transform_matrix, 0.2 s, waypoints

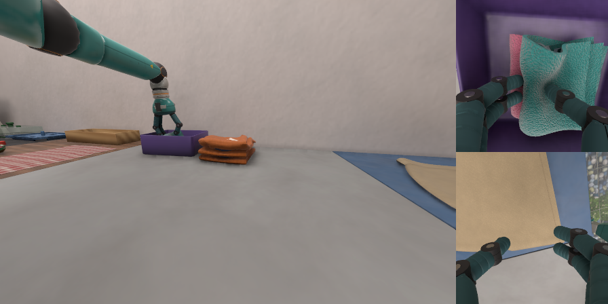R 446 -275 182, 0 1 -100, -100 -4 0, 53, tips 0 -36 145, 12 34 147, -12 34 146. L 584 585 62, 11 -3 -99, 36 -93 7, 27, tips 0 25 145, 12 -18 146, -12 -19 146. Base. Head 32 14. Camera 174 49 153, 83 51 -25, 52 -85 0
right matrix: 0.042 -0.999 -0.002 0.446 -0.999 -0.042 0.006 -0.275 -0.006 0.002 -1.000 0.182; gripper: 0.053; thumb: 0.000 -0.036 0.145; index: 0.012 0.034 0.147; middle: -0.012 0.034 0.146
left matrix: 0.927 0.357 0.111 0.584 0.362 -0.932 -0.028 0.585 0.093 0.066 -0.993 0.062; gripper: 0.027; thumb: 0.000 0.025 0.145; index: 0.012 -0.018 0.146; middle: -0.012 -0.019 0.146
base: 0.000 0.000 0.000
head: 0.551 0.251

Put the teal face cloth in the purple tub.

right matrix: 0.046 -0.999 -0.002 0.446 -0.999 -0.046 0.005 -0.275 -0.005 0.002 -1.000 0.181; index: 0.012 0.035 0.147; middle: -0.012 0.035 0.146
left matrix: 0.926 0.371 0.064 0.584 0.363 -0.925 0.113 0.585 0.101 -0.081 -0.992 0.066; gripper: 0.051; thumb: 0.000 0.035 0.145; index: 0.012 -0.034 0.146; middle: -0.012 -0.034 0.146
head: 0.543 0.253
